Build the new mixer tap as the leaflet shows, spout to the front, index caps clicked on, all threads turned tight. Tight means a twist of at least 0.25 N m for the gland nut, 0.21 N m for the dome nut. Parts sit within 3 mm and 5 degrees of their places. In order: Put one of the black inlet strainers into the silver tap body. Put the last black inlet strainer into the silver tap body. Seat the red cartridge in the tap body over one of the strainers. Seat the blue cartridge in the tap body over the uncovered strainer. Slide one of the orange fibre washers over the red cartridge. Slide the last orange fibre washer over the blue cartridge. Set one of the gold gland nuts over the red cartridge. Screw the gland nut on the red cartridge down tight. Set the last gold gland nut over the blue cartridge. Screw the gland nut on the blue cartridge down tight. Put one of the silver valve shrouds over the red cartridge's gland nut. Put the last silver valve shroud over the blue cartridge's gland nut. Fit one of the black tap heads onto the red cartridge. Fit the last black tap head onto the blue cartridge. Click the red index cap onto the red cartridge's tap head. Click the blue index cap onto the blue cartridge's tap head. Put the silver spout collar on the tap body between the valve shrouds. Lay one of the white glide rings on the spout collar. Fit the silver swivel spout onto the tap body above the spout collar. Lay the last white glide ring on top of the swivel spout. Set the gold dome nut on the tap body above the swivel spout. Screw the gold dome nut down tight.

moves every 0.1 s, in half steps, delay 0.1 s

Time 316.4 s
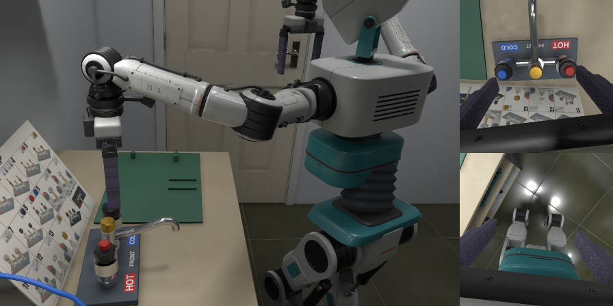C527 R564588575500600500586500550128e631534607 L447621434500600500528500404128e519571427

hold
hold
hold
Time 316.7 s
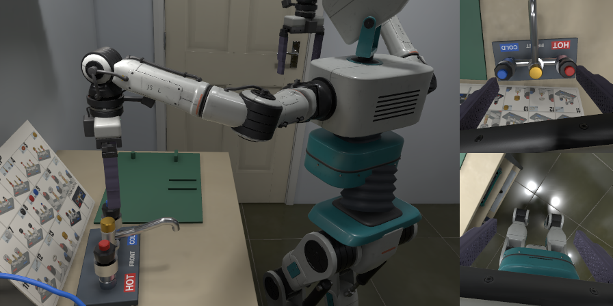C527 R564588575500600500586500550128e631534607 L447621434500600500528500404128e519571427

done
